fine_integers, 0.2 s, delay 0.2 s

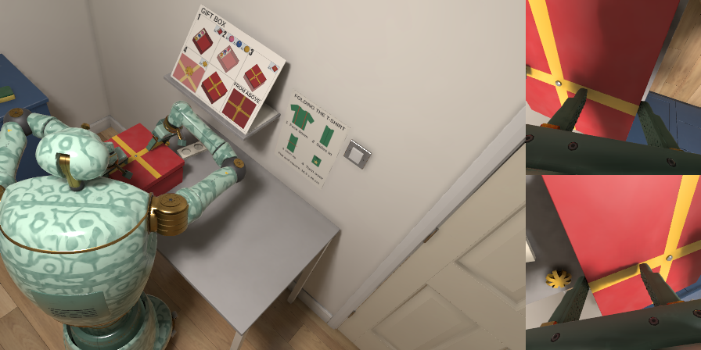R 538 -141 935, 1 47 -88, -75 58 30, 71. L 402 -9 937, 45 1 -89, -60 74 -30, 71. Base. Camera -525 -324 2097, 62 -16 -77, -5 -99 16
53764,-14085,93509,-11800,26086,6444,7119,40186,-927,93750,-9675,25109,-2210,7119,0,0,0

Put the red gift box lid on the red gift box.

53500,-13776,93555,-11849,26051,6679,7001,40370,-1171,93825,-9609,25061,-2406,7002,103,-105,91
